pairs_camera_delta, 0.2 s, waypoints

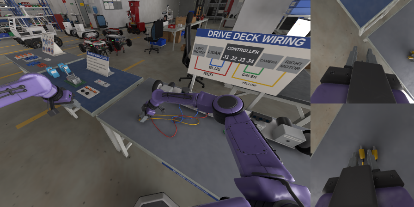R -91 101 710, -54 68 50, -19 -67 72, 30. L -445 11 568, -6 39 92, 99 -11 10, 30. Base. Camera 1379, 0 -73 -68

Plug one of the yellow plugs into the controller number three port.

R: position x=+0 y=+3 z=+1 rotation rx=+0.1 ry=+0.1 rz=+0.1 | L: position x=+0 y=+0 z=+0 | base forward=+0 left=+0 turn_left=+0.0
